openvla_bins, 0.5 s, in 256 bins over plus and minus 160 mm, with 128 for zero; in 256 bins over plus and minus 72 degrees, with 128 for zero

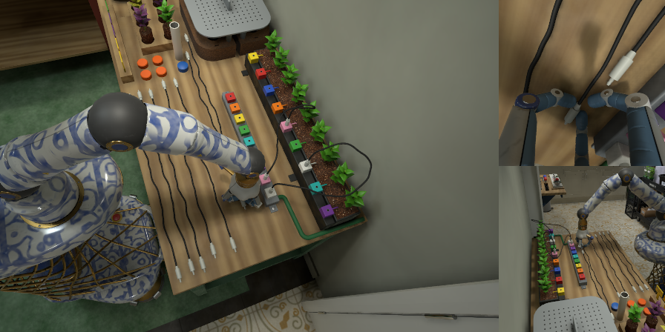R -22 96 981, -9 42 90, 93 -28 22, 20, tips 0 -18 132, 16 9 132, -16 9 132. Base. Camera 929, 9 -41 -90

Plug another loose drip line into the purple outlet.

128 128 128 128 128 128 26 128 126 128 124 125 128 128 128 129 128 128 128
